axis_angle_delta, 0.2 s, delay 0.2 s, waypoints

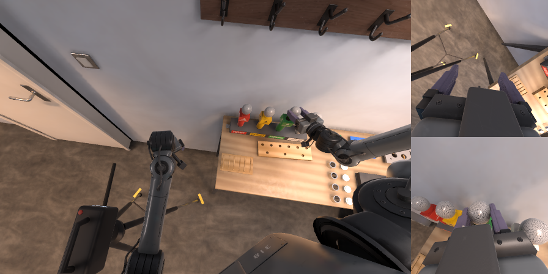R 328 -600 251, 86 -26 -44, -29 -96 1, 46. L 462 -11 241, 12 0 -99, 0 -100 0, 94. Base. Camera 207 -29 966, 31 -19 -93, -53 -85 0

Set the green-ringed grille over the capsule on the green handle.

right position: 0.0 0.0 -1.8; rotation: -0.61 -0.47 -0.63 0.2; gripper: 4.3
left position: 0.0 0.0 0.0; rotation: 0.40 0.90 -0.19 0.9
base: 0.0 0.0 0.0
